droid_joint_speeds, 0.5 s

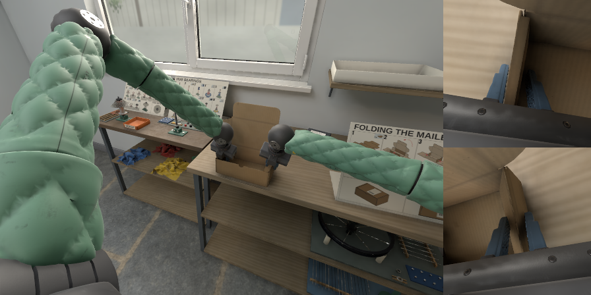R joints 84 6 -91 88 -118 73 -101, 803 276 824, 39 21 -89, 16 -97 -16, 24. L joints -48 132 16 109 71 -42 70, 773 501 781, 38 22 -90, 15 -97 -18, 27. Torso joints 543. Base. Camera 134 56 1325, 69 50 -52, 58 -81 0

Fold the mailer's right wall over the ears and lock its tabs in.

[0.09, -0.16, -0.20, -0.17, -0.01, 0.27, -0.11, 0.79, 0.00, 0.00, 0.00, 0.00, 0.00, 0.00, 0.00, 0.76, 0.000, 0.000, 0.000, 0.000]
